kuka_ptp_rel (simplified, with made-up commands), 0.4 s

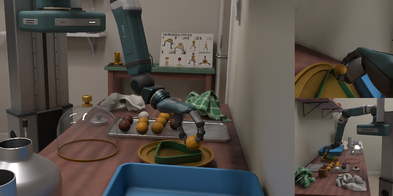R joints -1 84 78 -45 0, 739 28 79, 44 1 -90, 90 2 44, 35, tips 15 22 124, 21 72 125, 4 72 125. Torso joints 953. Camera 1352 -769 419, -69 69 -22, 70 71 1

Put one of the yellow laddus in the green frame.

PTP_REL {A1 -0.09, A2 3.47, A3 -3.41, A4 -0.06, A5 0.04}
GRIP(20.6)
